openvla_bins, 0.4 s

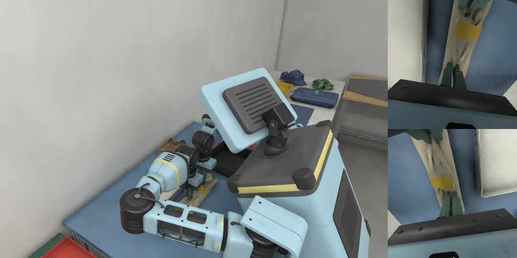R 38 228 1154, 0 87 49, -84 -27 48, 3. L -21 279 1069, 1 87 50, 84 26 -47, 6. Base. Camera 821, -1 -86 -50

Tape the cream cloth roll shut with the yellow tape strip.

129 124 124 128 128 128 0 130 124 125 128 128 128 0 128 128 128
